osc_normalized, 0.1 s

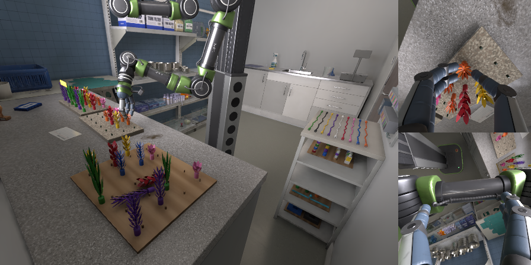R 258 -223 1550, 0 0 -100, 100 0 0, 126, tips 0 -75 146, 12 74 147, -12 74 147. L 507 134 987, 1 -5 -100, 48 88 -4, 22, tips 0 21 145, 12 -19 147, -12 -18 146. Base. Camera 558 1020 1324, -40 -80 -45, -91 41 6

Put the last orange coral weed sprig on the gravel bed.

[0.000, 0.000, 0.000, 0.000, 0.000, 0.000, -1.00, 0.000, 0.000, 0.000, 0.000, 0.000, 0.000, 0.000, 0.000, 0.000, 0.002, -0.002, -0.001, 0.000, 0.000, 0.000, 0.61, 0.000, 0.015, 0.000, 0.000, -0.013, 0.000, 0.000, -0.013, 0.000, 0.000, 0.000, 0.000]
